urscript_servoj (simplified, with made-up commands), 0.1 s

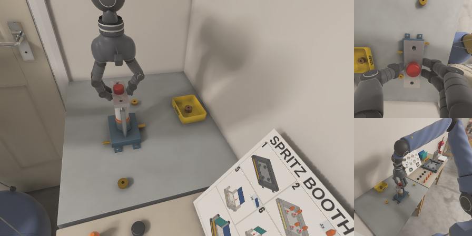R joints -5 129 8 124 -66 32 -4, 539 -514 180, 0 1 -100, -76 65 0, 38, tips 0 -31 176, 15 29 178, -15 29 178. Torso joints 513. Base. Camera 168 -924 578, 65 35 -68, 54 -84 8
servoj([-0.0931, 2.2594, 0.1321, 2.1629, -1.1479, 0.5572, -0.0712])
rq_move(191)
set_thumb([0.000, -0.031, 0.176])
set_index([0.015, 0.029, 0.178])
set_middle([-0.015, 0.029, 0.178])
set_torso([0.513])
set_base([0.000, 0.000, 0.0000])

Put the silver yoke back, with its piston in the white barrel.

servoj([-0.0942, 2.2581, 0.1312, 2.1626, -1.1471, 0.5553, -0.0716])
rq_move(216)
set_thumb([0.000, -0.011, 0.169])
set_index([0.015, 0.012, 0.173])
set_middle([-0.015, 0.013, 0.173])
set_base([0.000, 0.000, 0.0003])
